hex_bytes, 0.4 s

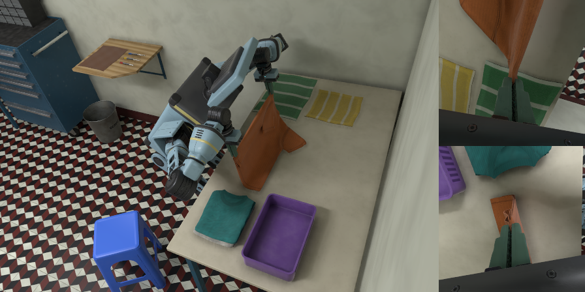R -89 1127 1072, 18 98 -9, -88 20 43, 2. L 106 1128 1475, 17 98 -8, -88 19 43, 3. Base. Camera 2118, -10 70 70, 99 13 0

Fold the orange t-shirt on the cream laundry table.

8049058977118017FFFFF7FD8F989B722802805FDF800800800
